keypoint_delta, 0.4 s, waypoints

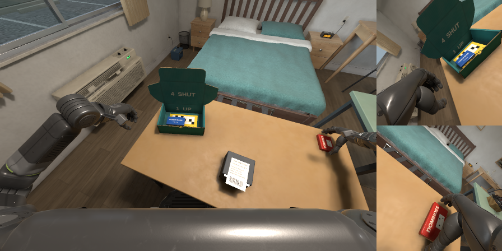R 723 585 304, 0 100 0, 35 0 94, 96, tips 15 -19 119, 21 112 121, 4 113 122, -12 113 118, -29 111 98. L -250 446 322, -1 100 1, -26 1 -97, 26, tips 15 -27 124, 21 -68 125, 4 -67 125, -12 -68 121, -27 -70 109. Base. Head 0 54. Camera 1410, 0 82 57, 100 0 0

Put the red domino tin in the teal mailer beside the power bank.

R500512500500500500500501500t500500501i500500500m500500500r500500500l500500500 L499500500501500504499500495t500499500m500500500r500500500l500500500
